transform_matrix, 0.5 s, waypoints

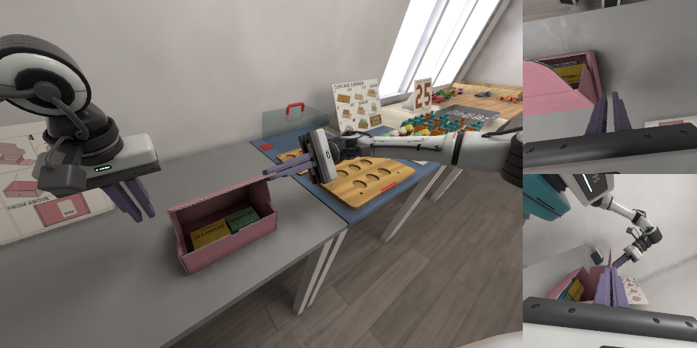R 438 -134 213, -23 97 0, 59 14 80, 2. L 457 137 160, 19 5 -98, -24 97 0, 12. Base. Camera 153 -25 440, 77 -24 -60, -29 -96 0
right matrix: -0.776 0.588 -0.228 0.438 -0.180 0.140 0.974 -0.134 0.604 0.797 -0.003 0.213; gripper: 0.002
left matrix: -0.951 -0.240 0.193 0.457 -0.236 0.971 0.046 0.137 -0.198 -0.002 -0.980 0.160; gripper: 0.012
base: 0.000 0.000 0.000

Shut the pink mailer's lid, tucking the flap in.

right matrix: -0.966 0.120 -0.227 0.422 -0.225 0.028 0.974 -0.137 0.124 0.992 0.000 0.180; gripper: 0.000
left matrix: -0.973 -0.229 -0.002 0.538 -0.229 0.973 -0.001 0.077 0.002 0.000 -1.000 0.140
